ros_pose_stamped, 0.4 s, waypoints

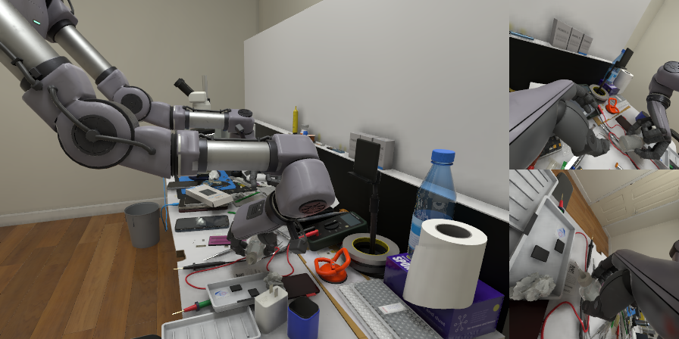R 481 -198 40, 24 46 -86, -89 46 0, 33, tips 15 23 124, 23 70 125, 5 71 125, -12 41 57, -27 38 53. L 569 -39 125, -37 -78 -50, -91 42 0, 60, tips 15 -9 124, 24 -84 125, 5 -84 125, -11 -40 66, -27 -38 59. Base. Camera 319 -733 378, 28 92 -28, 96 -29 -1
right_pose: {position: {x: 0.4807, y: -0.1980, z: 0.0402}, orientation: {x: -0.499, y: 0.825, z: 0.139, w: 0.228}}
right_gripper: {position: 0.0331}
right_thumb: {thumb_x: 0.0152, thumb_y: 0.0226, thumb_z: 0.1242}
right_index: {index_x: 0.0226, index_y: 0.0701, index_z: 0.1254}
right_middle: {middle_x: 0.0050, middle_y: 0.0711, middle_z: 0.1250}
right_ring: {ring_x: -0.0116, ring_y: 0.0413, ring_z: 0.0573}
right_little: {little_x: -0.0274, little_y: 0.0385, little_z: 0.0528}
left_pose: {position: {x: 0.5686, y: -0.0391, z: 0.1248}, orientation: {x: 0.465, y: -0.730, z: 0.268, w: 0.422}}
left_gripper: {position: 0.0597}
left_thumb: {thumb_x: 0.0148, thumb_y: -0.0094, thumb_z: 0.1244}
left_index: {index_x: 0.0239, index_y: -0.0841, index_z: 0.1253}
left_middle: {middle_x: 0.0050, middle_y: -0.0840, middle_z: 0.1252}
left_ring: {ring_x: -0.0113, ring_y: -0.0398, ring_z: 0.0661}
left_little: {little_x: -0.0271, little_y: -0.0377, little_z: 0.0593}
base: {forward: 0.0000, left: 0.0000, turn_left: 0.000}

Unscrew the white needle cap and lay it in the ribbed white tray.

right_pose: {position: {x: 0.4846, y: -0.1885, z: 0.0724}, orientation: {x: -0.398, y: 0.900, z: 0.077, w: 0.159}}
right_gripper: {position: 0.0185}
right_thumb: {thumb_x: 0.0170, thumb_y: 0.0426, thumb_z: 0.1190}
right_index: {index_x: 0.0216, index_y: 0.0584, index_z: 0.1226}
right_middle: {middle_x: 0.0050, middle_y: 0.0595, middle_z: 0.1213}
right_ring: {ring_x: -0.0115, ring_y: 0.0417, ring_z: 0.0566}
right_little: {little_x: -0.0274, little_y: 0.0397, little_z: 0.0510}
left_pose: {position: {x: 0.5686, y: -0.0390, z: 0.1248}, orientation: {x: 0.466, y: -0.730, z: 0.267, w: 0.423}}
left_gripper: {position: 0.0594}
left_thumb: {thumb_x: 0.0148, thumb_y: -0.0091, thumb_z: 0.1244}
left_index: {index_x: 0.0235, index_y: -0.0834, index_z: 0.1252}
left_middle: {middle_x: 0.0050, middle_y: -0.0831, middle_z: 0.1252}
left_ring: {ring_x: -0.0115, ring_y: -0.0398, ring_z: 0.0662}
left_little: {little_x: -0.0274, little_y: -0.0376, little_z: 0.0594}
base: {forward: 0.0004, left: -0.0001, turn_left: 0.000}
